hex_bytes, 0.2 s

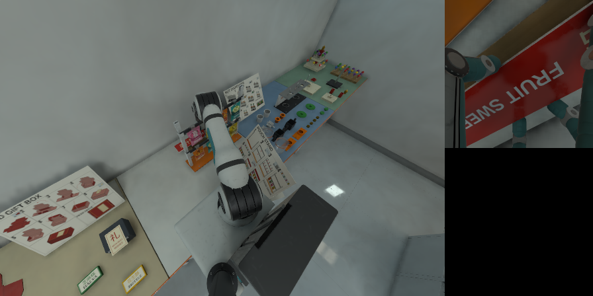R -160 895 768, -1 100 1, -64 -2 76, 71, tips 0 -44 146, 104 -34 137, 25 35 146, -25 36 146, -104 -34 137. Base. Camera 959, 0 82 57, 100 0 0

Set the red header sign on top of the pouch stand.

7DD81E6427B7857802A4F800800800800800800800800800800800800800800800800800800
